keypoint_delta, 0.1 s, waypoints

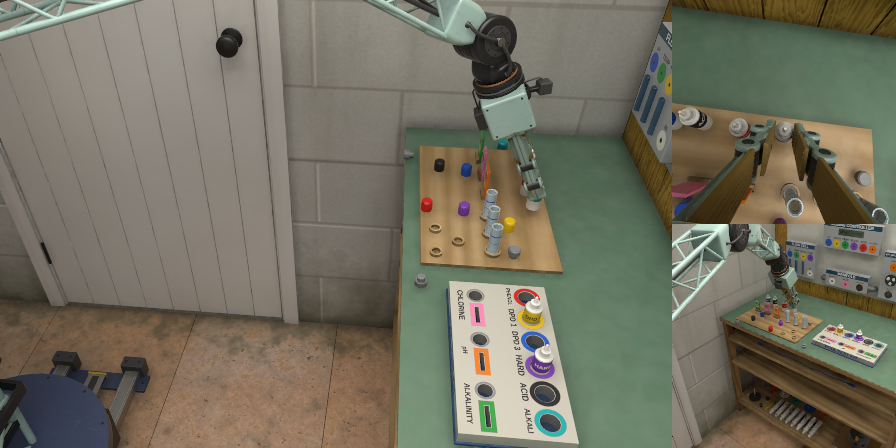R 401 736 1011, 43 90 -4, -11 0 -99, 27. Camera 821, 0 64 77, 100 0 0

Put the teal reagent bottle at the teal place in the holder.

R494449467497501496498500505
